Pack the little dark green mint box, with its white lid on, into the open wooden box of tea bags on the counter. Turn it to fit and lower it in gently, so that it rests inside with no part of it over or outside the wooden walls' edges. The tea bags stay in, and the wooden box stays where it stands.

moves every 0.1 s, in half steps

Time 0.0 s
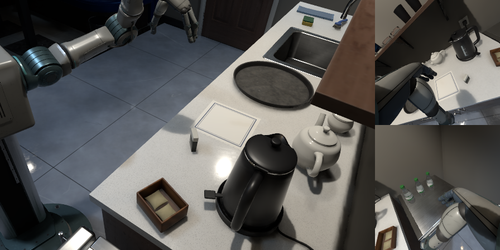C541 R426591324565574517502521402093t515490622i521603619m504605623r487605619l472601598e317584318 L498585442501600500405501531093t515510622i521397619m504395623r487394619l472398598e454609494

hold
Lm500501500
Li498500500m500515501r500508502l500502501
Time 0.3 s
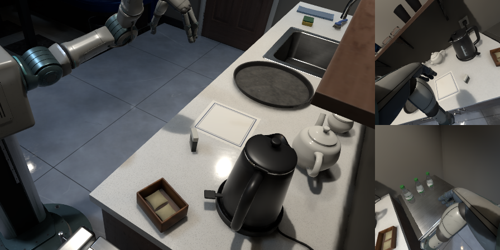C541 R426591324565574517502521402093t515490622i521603619m504605623r487605619l472601598e317584318 L498585442501600500405501531093t515510622i521397619m504396623r487395619l472399598e454609494

Li496500500m500539494r500536501l501519507
Li495500500m501557477r501558485l504543503
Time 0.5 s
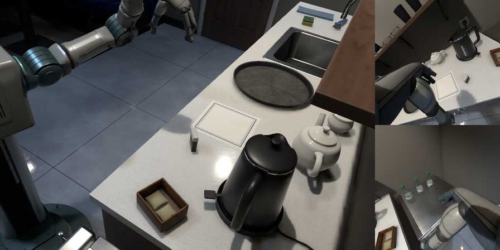C541 R426591324565574517502521402093t515490622i521603619m504605623r487605619l472601598e317584318 L498585442501600500405501531085t515510622i518397619m504423621r487418622l472410603e454609494

Lm502550466r503560464l509560482
Lm502529471r504538462l509548467
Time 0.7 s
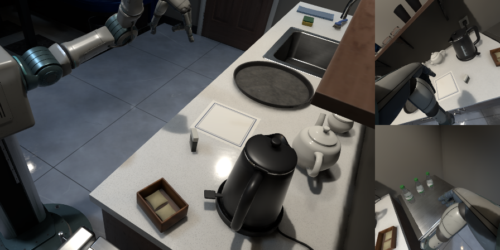C541 R426591324565574517502521402093t515490622i521603619m504605623r487605619l472601598e317584318 L498585442501600500405501530068t515510622i516397619m505458598r490460598l477453595e454609494

Lr503515473
Lm501503494r501502490l502505487
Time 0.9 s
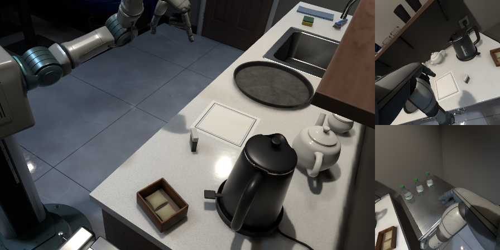C541 R426591324565574517502521402093t515490622i521603619m504605623r487605619l472601598e317584318 L498585442501600500405501531065t515510622i516397619m506463589r491468582l481467575e454609494

Lt500499500i500501500r500501495l502502494
L508508494498504501500t500488500i499511503r500501497l501501497
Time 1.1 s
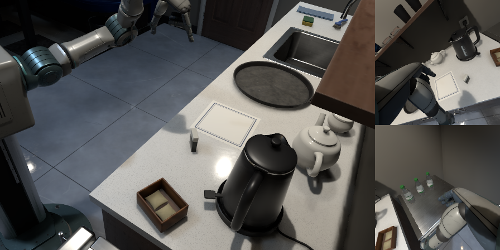C541 R426591324565574517502521402093t515490622i521603619m504605623r487605619l472601598e317584318 L499585442501600499405501531064t515509622i516398619m507463588r491468580l481467572e454609494

L521522485496512505500t500488500i499510503
L536538473493522508500t500489500
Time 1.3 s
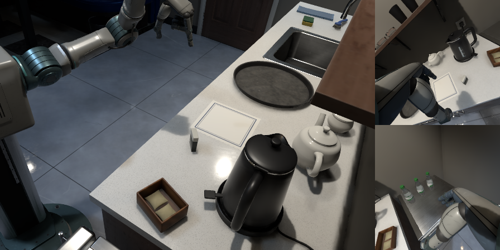C541 R426591324565574517502521402093t515490622i521603619m504605623r487605619l472601598e317584318 L501588440498600498407499537050t515499622i515406621m507463587r491468579l481468571e455610494

L547552465489530510500t500492500i500506501m500501499r500501498l501500499
L553560462488532511500t501471497i501528501m500502496r500501496l501501497
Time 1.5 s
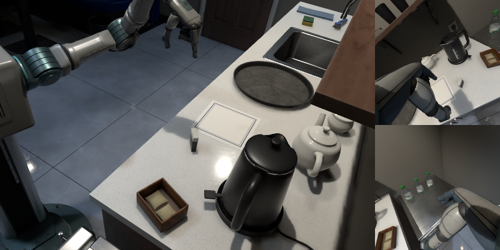C541 R426591324565574517502521402093t515490622i521603619m504605623r487605619l472601598e317584318 L507594435494600495412497548042t515494622i515410622m507464587r491469578l482468570e456613493

L553564462486534512500t500489500i500512502m500500499r500500498l501500499
L551566463486534512500t500507500i500494499m500499501r500500501l500500501
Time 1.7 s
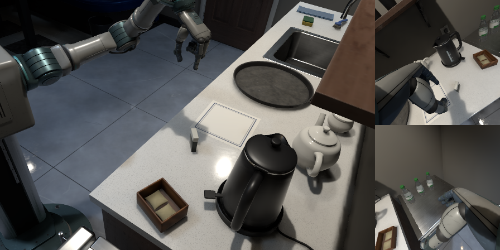C541 R426591324565574517502521402093t515490622i521603619m504605623r487605619l472601598e317584318 L512601431488599491419495559023t515481622i515423623m507464585r491469577l482468569e456614493

L549568464488532511500l500499502
L548568467488532511500r500500501
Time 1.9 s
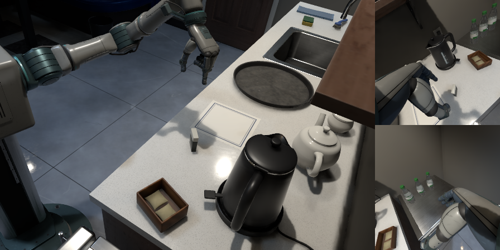C541 R426591324565574517502521402093t515490622i521603619m504605623r487605619l472601598e317584318 L517608427482598489427495569041t515494622i515411622m507463587r491469578l481468570e457615492

L546570468488534511500
L545572468488534511500
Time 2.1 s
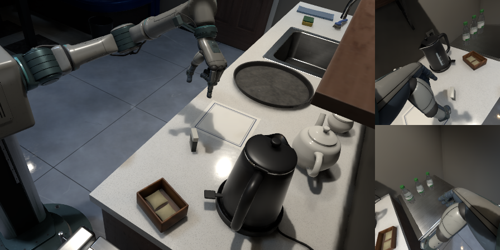C541 R426591324565574517502521402093t515490622i521603619m504605623r487605619l472601598e317584318 L522616423476596487437495578044t515496622i515410622m507463587r491469578l481468570e459615490

L543576469488534513500
L539578471488534511500
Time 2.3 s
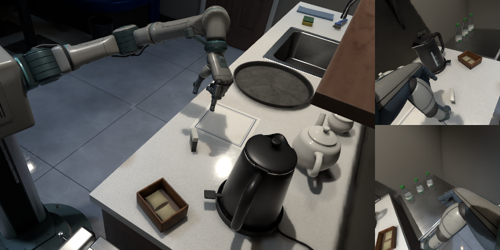C541 R426591324565574517502521402093t515490622i521603619m504605623r487605619l472601598e317584318 L526624420469594487449495586045t515496622i515409622m507463587r491469578l481468570e461614486

L533578472488532511500
L525572478489528510500
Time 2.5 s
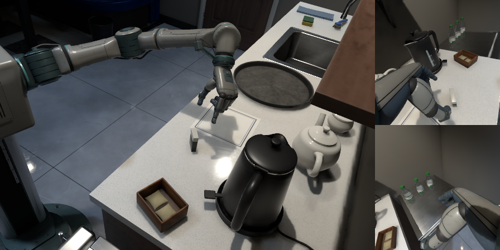C541 R426591324565574517502521402093t515490622i521603619m504605623r487605619l472601598e317584318 L529632417463592487460497591045t515496622i515409622m507463587r491469578l481468570e464614481

L514562484490524507500
L504546491494518505500
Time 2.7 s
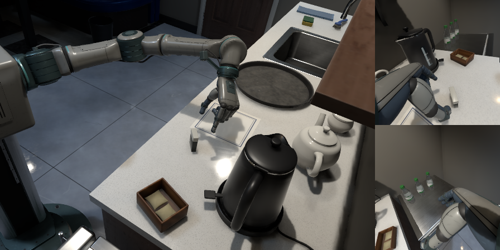C541 R426591324565574517502521402093t515490622i521603619m504605623r487605619l472601598e317584318 L531639415460591487468499595045t515496622i515409622m507463587r491469578l481468570e466614476

L498530496496512505500
L497516499
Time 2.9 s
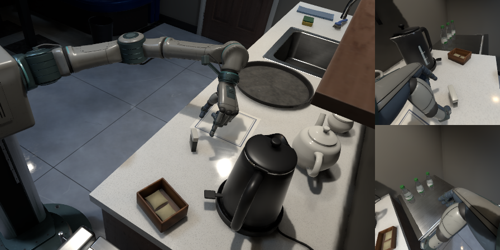C541 R426591324565574517502521402093t515490622i521603619m504605623r487605619l472601598e317584318 L530642415458590487471500596045t515496622i515409622m507463587r491469578l481468570e467615474

L500506500
hold
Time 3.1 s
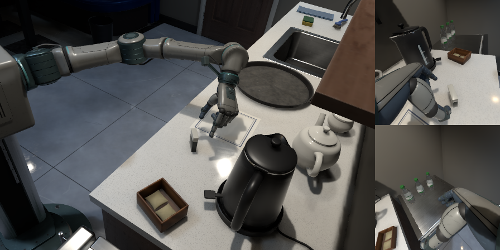C541 R426591324565574517502521402093t515490622i521603619m504605623r487605619l472601598e317584318 L530642415458590487471500596045t515496622i515409622m507463587r491469578l481468570e467615473

L500500500
hold
L495506498499504503500
L487514496499508507500
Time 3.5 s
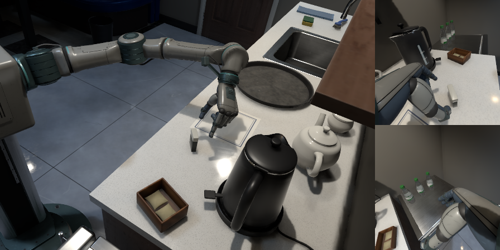C541 R426591324565574517502521402093t515490622i521603619m504605623r487605619l472601598e317584318 L530642415457589487472500596045t515496622i515409622m507463587r491469578l481468570e467615473

L482526491498512510500
L482536491497516513500
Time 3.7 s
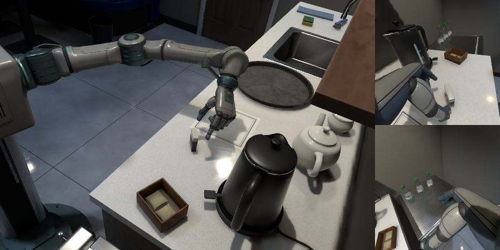C541 R426591324565574517502521402093t515490622i521603619m504605623r487605619l472601598e317584318 L528645414453588489477500597045t515496622i515409622m507463587r491469578l481468570e468616472

L486540494497516513500
L487542496497516513500
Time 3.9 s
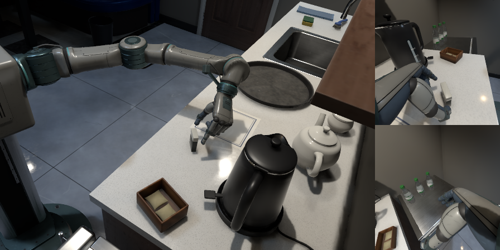C541 R426591324565574517502521402093t515490622i521603619m504605623r487605619l472601598e317584318 L526649413448585491483500599045t515496622i515409622m507463587r491469578l481468570e469617469

L487538497500512509500
L490532498t500499500i500501500
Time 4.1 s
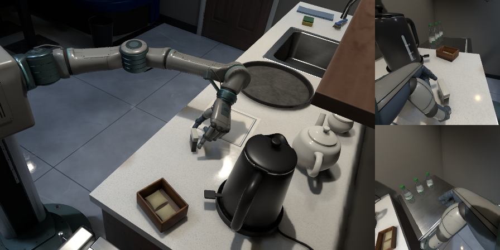C541 R426591324565574517502521402093t515490622i521603619m504605623r487605619l472601598e317584318 L524654413445583493488500599045t515496622i515409622m507463587r491469578l481468570e470619467

L491524500500500500500t500490500i500505501
L493514499i500509501
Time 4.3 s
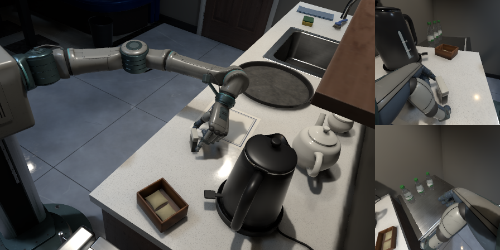C541 R426591324565574517502521402093t515490622i521603619m504605623r487605619l472601598e317584318 L523656413445583494488500599042t515494622i515411622m507463587r491469578l481468570e469620468

L496508500t500498500i500502500m500501499r500500499l501500500
Lt500493499i500508500m500502496r500501496l501501497
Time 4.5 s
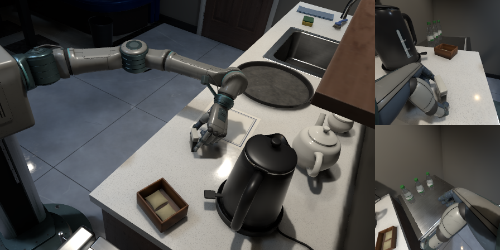C541 R426591324565574517502521402093t515490622i521603619m504605623r487605619l472601598e317584318 L523657413445583493488500599033t515488622i515416623m507464587r491469578l482468570e469620469

Lt500502500i500503500m499500500r500500499l501500500
Lt500499500i500504500m500499501
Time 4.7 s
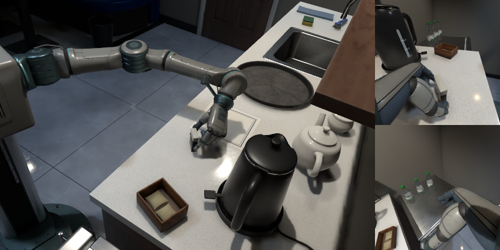C541 R426591324565574517502521402093t515490622i521603619m504605623r487605619l472601598e317584318 L523658413445583493488500599029t515486622i515419623m506465585r492469576l482468569e469620470

Lt500493500i500507500m500499502
Lt500490500r500500501
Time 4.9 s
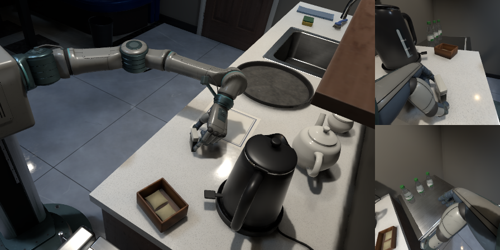C541 R426591324565574517502521402093t515490622i521603619m504605623r487605619l472601598e317584318 L523657413445583493488500599029t515486622i515421623m506464586r491469578l482468570e469620470

Lt500490500i500506500l500500501
Lt500502500i500499500
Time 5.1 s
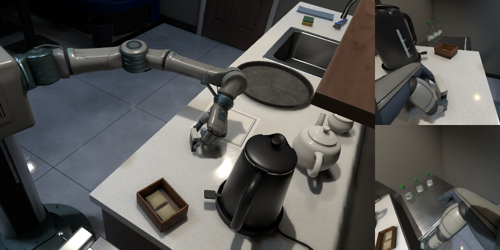C541 R426591324565574517502521402093t515490622i521603619m504605623r487605619l472601598e317584318 L523657413445583493488500599022t515481622i515424623m506464586r492469578l482468570e469620470

Lt500501499i500504500m500500499r500500499
Lt500496498i501510499m500502496r500501496l501500497
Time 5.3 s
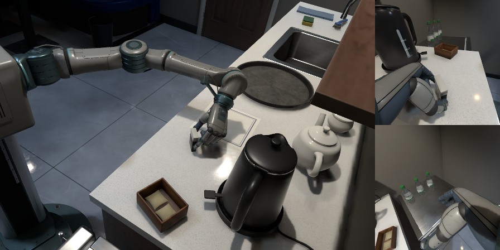C541 R426591324565574517502521402093t515490622i521603619m504605623r487605619l472601598e317584318 L523657413445583493488500599023t515482622i515424623m506464586r492469578l482468570e469620470

Lt501491498i501512499l502501496
Lm500502496r500501496
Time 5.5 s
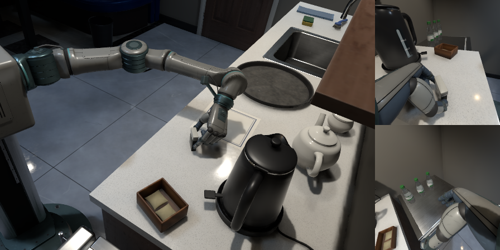C541 R426591324565574517502521402093t515490622i521603619m504605623r487605619l472601598e317584318 L523657413445583493488500599021t515482622i516428623m506465584r492470576l482468568e469620470

Lt501487498i501511499m500502496r500501496l502500496
Lm500502496r500501496l501501496
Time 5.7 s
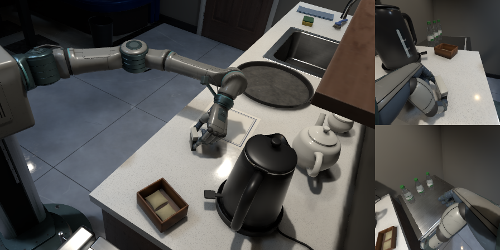C541 R426591324565574517502521402093t515490622i521603619m504605623r487605619l472601598e317584318 L523657413445583493488500599020t515482622i516428623m507467581r492470574l483469565e469620470

Lm500501496r500501496l501501496
Lm500501496r500501496l501501496
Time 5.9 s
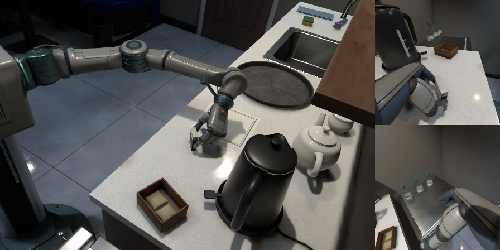C541 R426591324565574517502521402093t515490622i521603619m504605623r487605619l472601598e317584318 L523657413445583493488500599019t515482622i516428623m507467578r492471571l483470562e469620470

Lm500501496r500501496l501500497
L498488496501500497500m500501496r500501496l501500497
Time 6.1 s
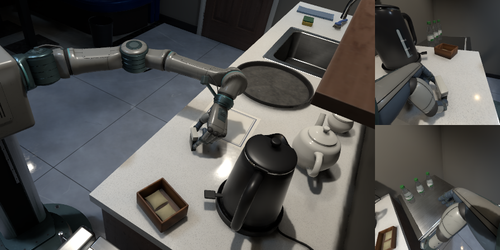C541 R426591324565574517502521402093t515490622i521603619m504605623r487605619l472601598e317584318 L523657413445583494488500599019t515482622i516428623m507468576r492471569l484470560e469620470

L498470492502498495500m500501496r500501496
L494454483507494487500
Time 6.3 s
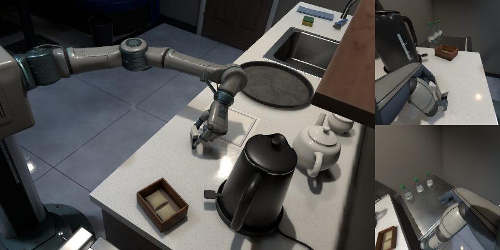C541 R426591324565574517502521402093t515490622i521603619m504605623r487605619l472601598e317584318 L523653412447585494486499599019t515482622i516428623m507468573r492472567l484470558e469619471

L486446473511490477500m500500497r500500497l500499499
L483446462511488470500
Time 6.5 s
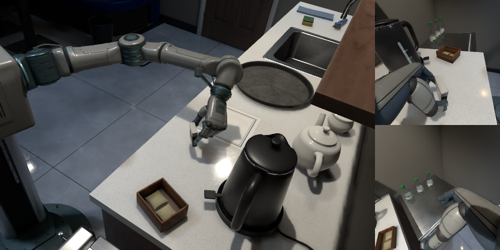C541 R426591324565574517502521402093t515490622i521603619m504605623r487605619l472601598e317584318 L521647408457590496482496598019t515482622i516428623m507468572r492472566l484470558e467617475

L481452454513486469500
L480462447514486470500m500499498r500499497
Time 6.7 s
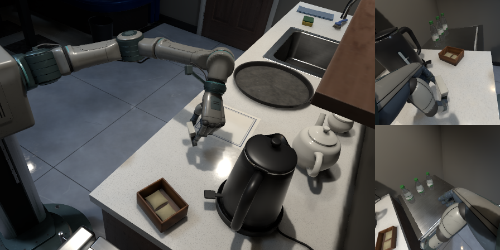C541 R426591324565574517502521402093t515490622i521603619m504605623r487605619l472601598e317584318 L519643403468595499476493597019t515482622i516428623m507468571r492472566l483469557e465616478

L478468444513488469500
L476474440513488469500
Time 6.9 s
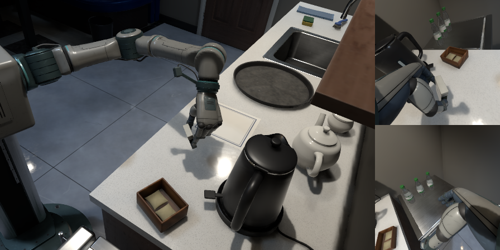C541 R426591324565574517502521402093t515490622i521603619m504605623r487605619l472601598e317584318 L517640397480598503471491595019t515482622i516428623m507468570r492471565l483469557e465614479

L475480438512488471500
L475484438512488471500e503488485
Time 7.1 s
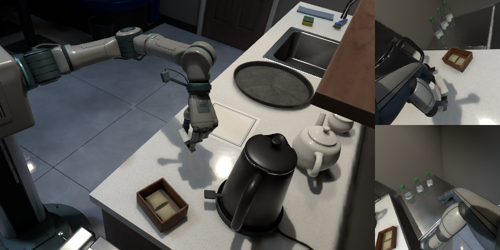C541 R426591324565574517502521402093t515490622i521603619m504605623r487605619l472601598e317584318 L515638390490599507465490593019t515482622i516428623m507467570r492471564l483469557e465612478

L475490438513488469500e508488476
L475494437513486469500
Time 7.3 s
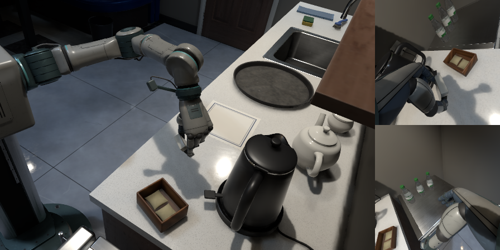C541 R426591324565574517502521402093t515490622i521603619m504605623r487605619l472601598e317584318 L513637384502599512459490591019t515482622i516428623m507467570r492471564l483469557e466611475

L475496437514486470500
L475498437514488470500
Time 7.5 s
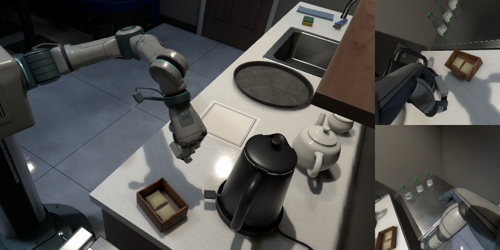C541 R426591324565574517502521402093t515490622i521603619m504605623r487605619l472601598e317584318 L510636377513598518454490588019t515482622i516428623m507467570r492471564l483469557e466608471

L475502437513488469500
L476508436515488468500e510490436
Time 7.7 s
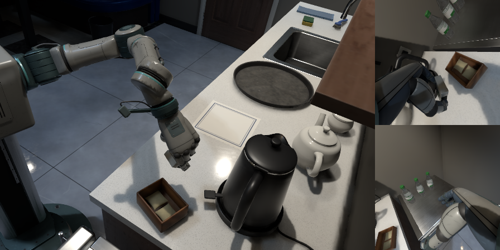C541 R426591324565574517502521402093t515490622i521603619m504605623r487605619l472601598e317584318 L508636370523594523448492585019t515482622i516428623m507467570r492471564l483469557e467605466

L476512436515488468500e518520421
L476520436513488469500e519540414
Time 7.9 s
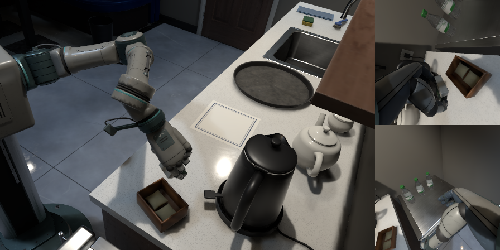C541 R426591324565574517502521402093t515490622i521603619m504605623r487605619l472601598e317584318 L506638363533590530443494582019t515482622i516428623m507467570r492471564l483469557e469607457

L478522439513488469500e512538413
L480524447512488471500e504528424
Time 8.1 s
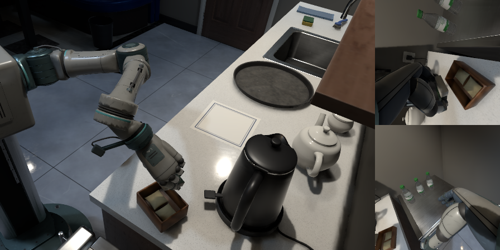C541 R426591324565574517502521402093t515490622i521603619m504605623r487605619l472601598e317584318 L504640357541584536439496579019t515482622i516428623m507467570r492471564l483469557e471611448

L484522459511490477500e499518436
L490520471507494483500e497512454
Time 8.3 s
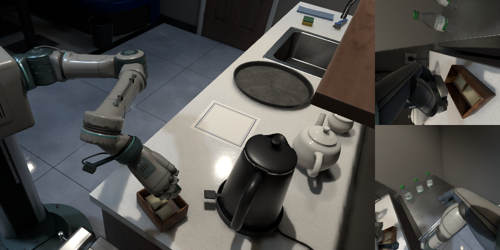C541 R426591324565574517502521402093t515490622i521603619m504605623r487605619l472601598e317584318 L502642353546579540436498577019t515482622i516428623m507467570r492471564l483469557e470614441

L494516483505496488500e497508472
L498510492503498492500e498504483
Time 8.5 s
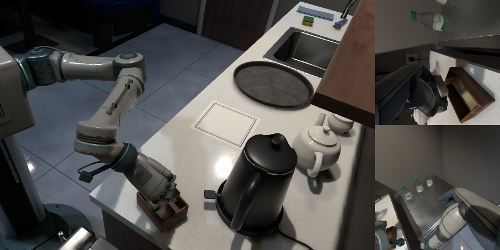C541 R426591324565574517502521402093t515490622i521603619m504605623r487605619l472601598e317584318 L502644352548577542435500576019t515482622i516428623m507467570r492471564l483469557e470614438

Le500504496
hold
